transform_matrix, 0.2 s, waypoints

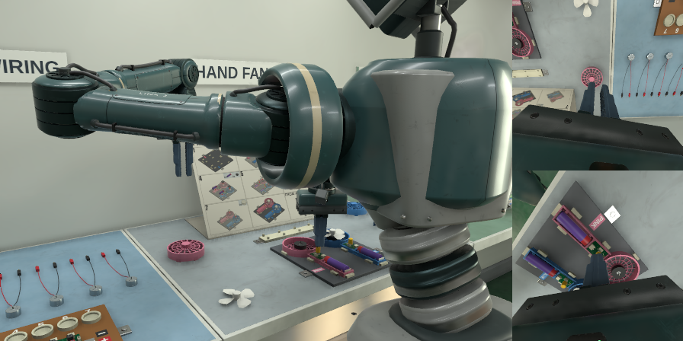R 314 20 56, 0 0 -100, 26 97 0, 0. L 380 328 232, 1 0 -100, 0 100 0, 12. Base. Camera -486 440 417, 93 -30 -21, -31 -95 1
right matrix: -0.967 0.256 0.001 0.314 0.256 0.967 0.004 0.020 0.000 0.004 -1.000 0.056; gripper: 0.000
left matrix: -1.000 0.002 0.007 0.380 0.002 1.000 0.000 0.328 -0.007 0.000 -1.000 0.232; gripper: 0.012
base: 0.000 0.000 0.000

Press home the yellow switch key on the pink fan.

right matrix: -0.967 0.256 0.001 0.313 0.256 0.967 0.004 0.020 0.001 0.004 -1.000 0.048
